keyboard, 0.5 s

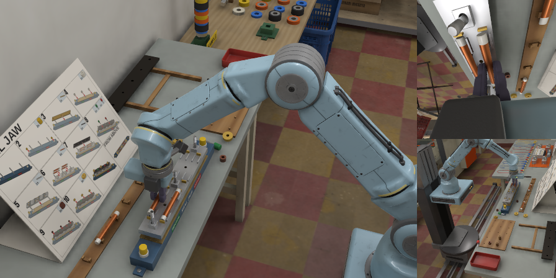R -116 913 842, 0 100 0, -94 0 33, 11. Base. Camera 1003, 0 66 75, 100 0 0

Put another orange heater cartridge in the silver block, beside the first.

> f7 w1 k1 x5
